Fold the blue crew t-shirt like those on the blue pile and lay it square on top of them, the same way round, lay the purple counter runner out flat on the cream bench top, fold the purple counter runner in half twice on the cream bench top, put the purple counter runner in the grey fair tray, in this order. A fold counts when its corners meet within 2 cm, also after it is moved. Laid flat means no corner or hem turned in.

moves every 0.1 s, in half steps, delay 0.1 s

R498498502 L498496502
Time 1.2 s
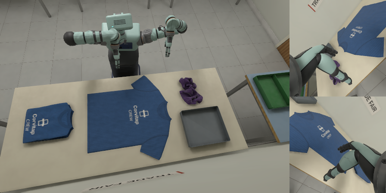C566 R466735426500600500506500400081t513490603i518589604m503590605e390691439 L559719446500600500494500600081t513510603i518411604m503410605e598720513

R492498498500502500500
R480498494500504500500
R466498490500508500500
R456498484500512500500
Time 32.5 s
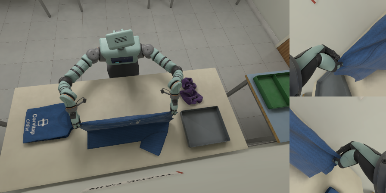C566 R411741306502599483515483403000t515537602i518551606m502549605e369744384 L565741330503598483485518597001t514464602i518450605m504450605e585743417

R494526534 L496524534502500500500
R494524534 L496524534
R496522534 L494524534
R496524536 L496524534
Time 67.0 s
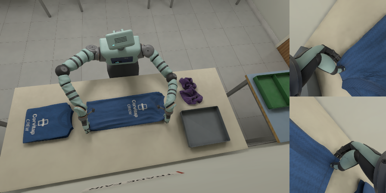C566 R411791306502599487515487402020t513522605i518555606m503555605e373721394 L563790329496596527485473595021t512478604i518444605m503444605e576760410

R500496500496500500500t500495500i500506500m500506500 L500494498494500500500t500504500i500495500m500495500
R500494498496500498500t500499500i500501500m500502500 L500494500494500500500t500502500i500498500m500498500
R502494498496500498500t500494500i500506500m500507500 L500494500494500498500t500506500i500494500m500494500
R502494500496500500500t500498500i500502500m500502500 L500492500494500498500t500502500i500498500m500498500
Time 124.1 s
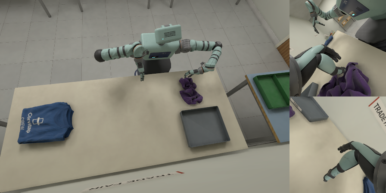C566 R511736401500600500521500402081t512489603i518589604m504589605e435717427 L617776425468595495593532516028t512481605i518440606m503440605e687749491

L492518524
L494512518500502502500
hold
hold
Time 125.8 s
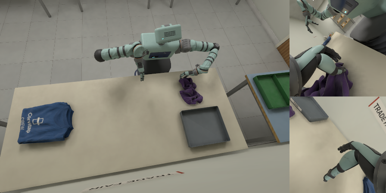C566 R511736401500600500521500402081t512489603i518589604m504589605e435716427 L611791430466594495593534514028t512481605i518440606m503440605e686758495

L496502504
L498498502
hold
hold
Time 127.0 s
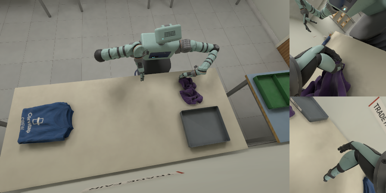C566 R511736401500600500521500402081t512489603i518589604m504589605e435716427 L609794429466594495593534514004t514466601i518451603m503446604e686759492

Lt500505502i500498501m500500501
Lt500504502
Li500499501
Lm500501500
Lt500495499i500504500m500502500
L498498502t500492497i500506498m500504499
Lt501485494i499510496m500506498
Lt501489496
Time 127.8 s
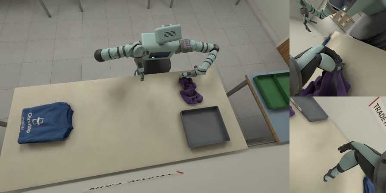C566 R511736401500600500521500402081t512489603i518589604m504589605e435716427 L609794429466594495593534514003t513466602i518453604m503448604e686759492

Lt501488495i499509497m500504499
Lt503481491i500514494m500506498
Lt503477488i500517492m501507497
L498498502t503475486i498519491m501508497
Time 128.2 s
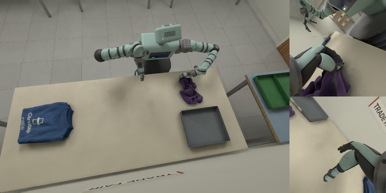C566 R511736401500600500521500402081t512489603i518589604m504589605e435716427 L609794429466594495593534514000t513461601i518457603m503452603e686759492

Lt504478487
Lm500509496
Lt505478487i499516491m500510496
hold
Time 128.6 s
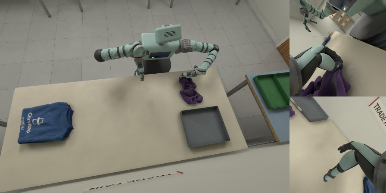C566 R511736401500600500521500402081t512489603i518589604m504589605e435716427 L609794429466594495593534514000t511459600i517458603m503451604e686759492

Lm501511496
Lt506479487i499515492m502512495
Li499515492
hold
Lt505478487
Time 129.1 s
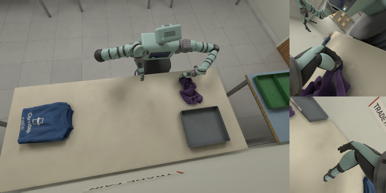C566 R511736401500600500521500402081t512489603i518589604m504589605e435716427 L609794429466594495593534514000t512458600i518460602m504451605e686759492

Lt505478487
hold
L498496500i498515492m500513494
L498490500t505478486
L498482500i498515491
L496472498i498515491m500514494
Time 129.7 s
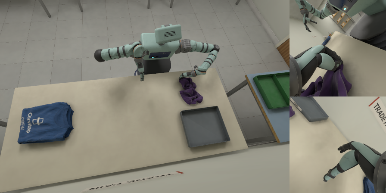C566 R511736401500600500521500402081t512489603i518589604m504589605e435716427 L608792428466594495593534514000t512458601i518460603m505450605e686758491

L494464496
L494458494m499514493
L492452492t505477486
L490450490i498515491
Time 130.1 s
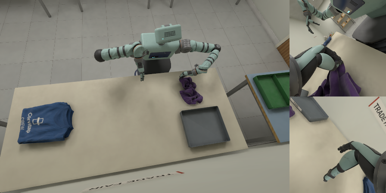C566 R511736401500600500521500402081t512489603i518589604m504589605e435716427 L607783426466594495593534514000t510457600i517462602m501451606e687753488

L490450488500498500500
L492452486500496500500
L490452484498494502500e498464478
L490454482498494502500e496462476
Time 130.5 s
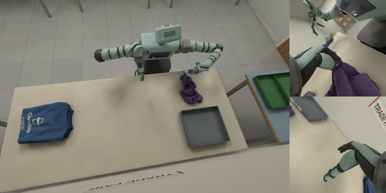C566 R511736401500600500521500402081t512489603i518589604m504589605e435716427 L605773423467594494593534517000t511455599i517463601m500451605e687746483

L490454480500494500500e500464476
L490454478500492500500e498478472
L490454478500492500500e500490470
L490456478500494502500e500498468
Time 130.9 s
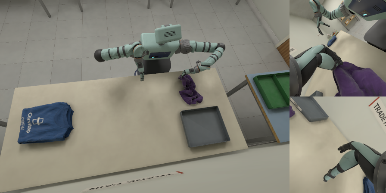C566 R511736401500600500521500402081t512489603i518589604m504589605e435716427 L603765418467594493592534521000t511454599i517463601m500451605e686741479

Re502502496 L490456478498494502500e496502466
L490454478498494500500e494496464
L488454480500494500500
L488456480500494500500
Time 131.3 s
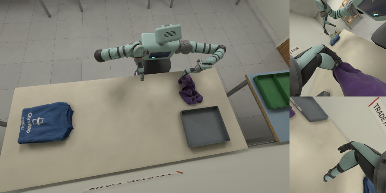C566 R511736401500600500521500402081t512489603i518589604m504589605e435717426 L601754412467594491591534526000t511454599i517463601m500451605e685738470

L488456478498494500500
L490460480498494500500
L492466486500496500500
L494472490500496502500
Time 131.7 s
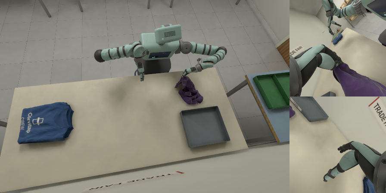C566 R511736401500600500521500402081t512489603i518589604m504589605e435717426 L599747408468594490590534529000t511454599i517463601m500451605e684737465

L496480494
hold
L500496500
Li499512493
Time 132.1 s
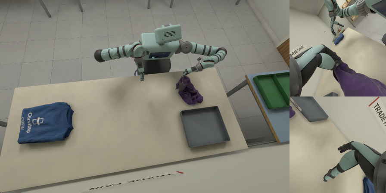C566 R511736401500600500521500402081t512489603i518589604m504589605e435717426 L598744406467594489589534530000t511454599i517463601m500451605e683736462

hold
hold
hold
hold
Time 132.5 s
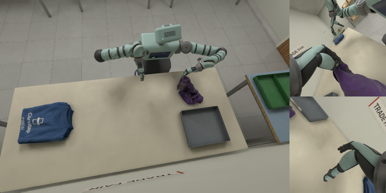C566 R511736401500600500521500402081t512489603i518589604m504589605e435717426 L598744406467594489589534530000t510454599i517464601m500451605e683736462

hold
hold
hold
hold
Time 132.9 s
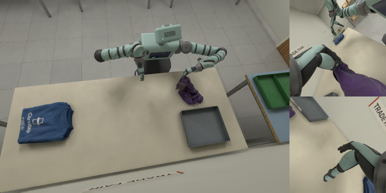C566 R511736401500600500521500402081t512489603i518589604m504589605e435717426 L598744406467594489589534530000t510454599i517464601m500451605e683736462

hold
hold
L498490500500498500500
L496484498
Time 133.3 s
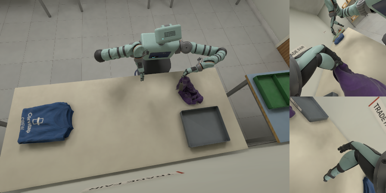C566 R511736401500600500521500402081t512489603i518589604m504589605e435717426 L598744406467594489589534530000t510454599i517464601m500451605e683736462

L494478498498498502500
L492472496
L490464494498496504500
L488460492496494504500
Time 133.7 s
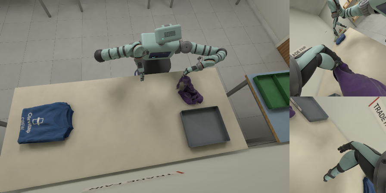C566 R511736401500600500521500402081t512489603i518589604m504589605e435717426 L596738404466593488588536532000t510454599i517464601m500451605e682735459

L486454490496494506500
L486448488496496506500
L486446488496494506500
L484444488496494506500
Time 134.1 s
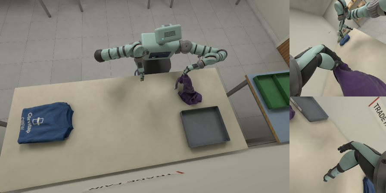C566 R511736401500600500521500402081t512489603i518589604m504589605e435717426 L593727401463591484585541535000t510454599i517464601m500451605e680732453

L484442488496494506500
L484442488496494506500
L484444486496494506500
L484442486496494508500
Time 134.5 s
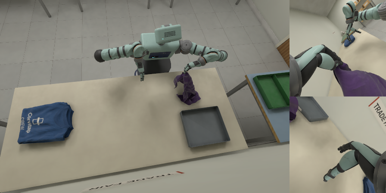C566 R511736401500600500521500402081t512489603i518589604m504589605e435717426 L590715397460589480581545537000t510454599i517464601m500451605e676728447

L484442488496494508500
L484442488496494506500
L484444488496494506500
L484444488496492506500
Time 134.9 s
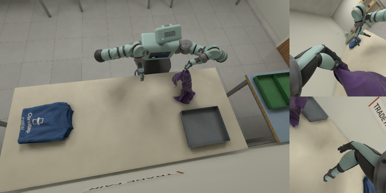C566 R511736401500600500521500402081t512489603i518589604m504589605e435717426 L586703394457587476577550540000t510454599i517464601m500451605e672723441

L484444486496492506500
L484442488496494508500
L484442488496494508500
L484444488496494506500
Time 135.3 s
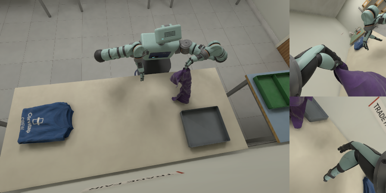C566 R511736401500600500521500402081t512489603i518589604m504589605e435717426 L583692391454584472573554542000t510454599i517464601m500451605e668718437

L484444488496494506500
L484442488494494506500
L484442488494492506500
L484444488496492506500
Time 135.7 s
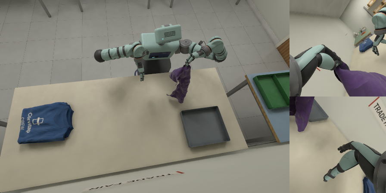C566 R511736401500600500521500402081t512489603i518589604m504589605e435717426 L579678387452581467568558544000t510454599i517464601m500451605e660710433

L484444488496494508500
L484444488496494508500
L486444488496494506500
L486446488496494506500
